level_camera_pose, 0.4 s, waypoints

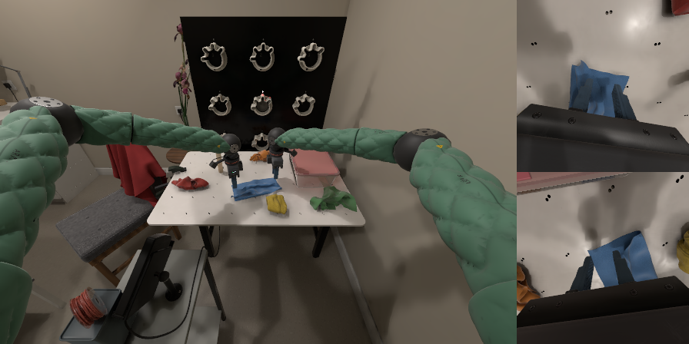R 87 589 769, 0 100 0, 11 0 -99, 34. L -116 579 686, 0 100 0, -23 0 97, 34. Base. Head 2 36. Camera 636, 0 60 80, 100 0 0
R522647442500600500511500401034 L471645421500600500477500597034 B500500500 E500500

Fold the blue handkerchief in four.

R522647443500600500517500401033 L470647430500600500477500597034
